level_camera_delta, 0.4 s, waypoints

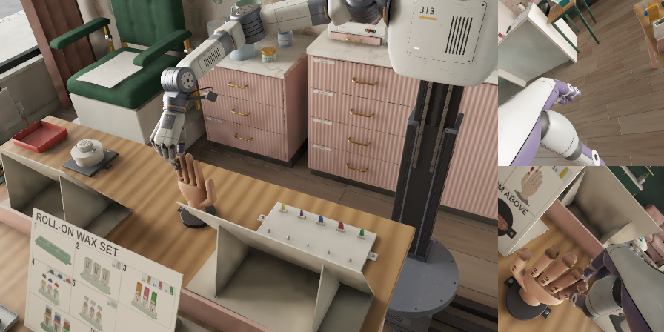R -254 723 936, -2 100 -5, -31 -5 -95, 3, tips 16 34 124, 16 59 125, 7 45 63, -10 43 56, -22 42 51. L 506 482 654, 0 100 0, 17 0 99, 96, tips 15 12 123, 21 -106 124, 4 -106 125, -13 -107 122, -28 -104 102. Base. Camera 913, -5 62 78, 100 8 0

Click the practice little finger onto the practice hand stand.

R500511500500500500497t502519493i503482493m500500500r500500500l500500500 L500500500 B500500500
